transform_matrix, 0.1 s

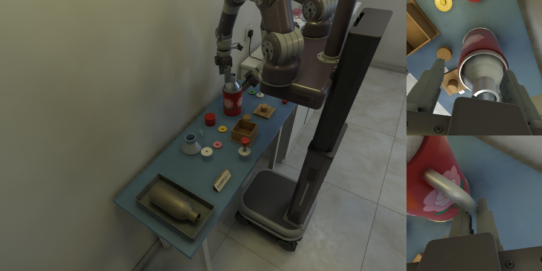R 396 -176 98, 50 49 -71, 70 -71 0, 11. L 406 -18 280, 0 -1 -100, 78 -63 1, 74. Base. Camera -191 932 982, 45 -55 -71, -82 -57 -8
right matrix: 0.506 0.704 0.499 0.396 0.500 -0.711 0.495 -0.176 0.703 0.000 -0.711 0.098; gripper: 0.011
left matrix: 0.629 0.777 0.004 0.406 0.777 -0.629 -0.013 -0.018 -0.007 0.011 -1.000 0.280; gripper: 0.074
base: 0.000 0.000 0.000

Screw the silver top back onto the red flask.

right matrix: 0.506 0.702 0.501 0.396 0.502 -0.712 0.491 -0.176 0.701 0.003 -0.713 0.098; gripper: 0.000
left matrix: 0.545 0.839 0.003 0.410 0.839 -0.545 -0.003 0.032 -0.001 0.004 -1.000 0.262
